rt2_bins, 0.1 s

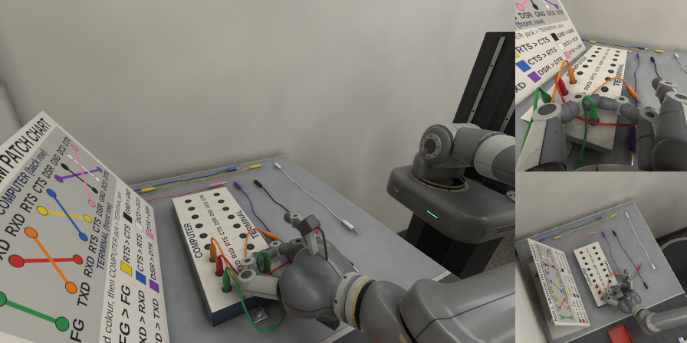R 660 157 868, 38 -86 -34, -91 -41 0, 0, tips 0 -12 159, 30 95 176, 0 5 157, -30 95 176. Base. Camera 766 480 1213, -26 -85 -46, -96 29 1

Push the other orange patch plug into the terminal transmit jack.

0 128 128 128 128 128 128 255 128 128 128 128 128 128 128 128 128 128 128 128 128 128 128
